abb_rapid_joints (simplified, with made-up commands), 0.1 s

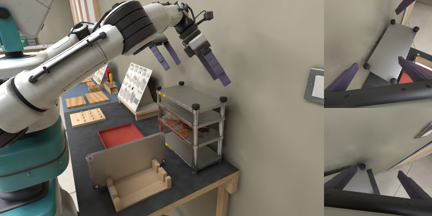R joints 119 10 -108 57 86 -89 68, 666 -165 406, 46 -34 -82, -45 -88 11, 128. L joints 119 31 -109 60 129 -68 -27, 652 150 415, 35 -46 -82, -80 -61 0, 128. Torso joints 384. Base. Camera 192 -679 582, 39 84 -38, 89 -44 -5
T_ROB_R: MoveAbsJ [118.9,9.5,-108.4,57.5,86.3,-89.0,68.5], v10, fine, tool0;
T_ROB_R: g_MoveTo 128.0;
T_ROB_L: MoveAbsJ [119.4,31.2,-109.0,60.5,128.8,-68.3,-27.3], v10, fine, tool0;
T_ROB_L: g_MoveTo 128.0;
Set_torso [384.2];
Set_base [0.0,0.0,0.0];

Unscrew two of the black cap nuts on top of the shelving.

T_ROB_R: MoveAbsJ [116.7,7.3,-108.7,54.1,85.2,-87.5,70.0], v150, fine, tool0;
T_ROB_R: g_MoveTo 89.0;
T_ROB_L: MoveAbsJ [116.7,30.0,-108.4,56.8,128.7,-68.2,-29.9], v150, fine, tool0;
T_ROB_L: g_MoveTo 89.0;
Set_base [0.1,0.0,0.0];
